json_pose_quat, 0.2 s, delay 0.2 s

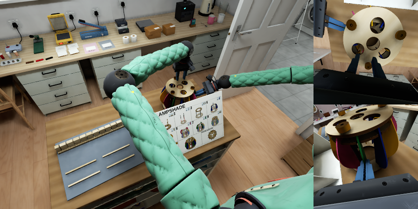R 821 -124 91, 17 85 -50, 98 -19 -1, 3. L 887 -30 209, -1 0 -100, 4 100 0, 36. Base. Camera 107 410 970, 61 -22 -76, -31 -95 3
{"right": {"position": [0.821, -0.124, 0.091], "rotation": [0.320, -0.670, -0.548, -0.386], "gripper": 0.003}, "left": {"position": [0.887, -0.030, 0.209], "rotation": [0.004, -0.018, -1.000, 0.001], "gripper": 0.036}, "base": [0.000, 0.000, 0.000]}

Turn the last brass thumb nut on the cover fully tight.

{"right": {"rotation": [0.320, -0.669, -0.549, -0.384], "gripper": 0.000}, "left": {"position": [0.903, -0.019, 0.207], "rotation": [0.003, 0.382, -0.924, -0.002]}}
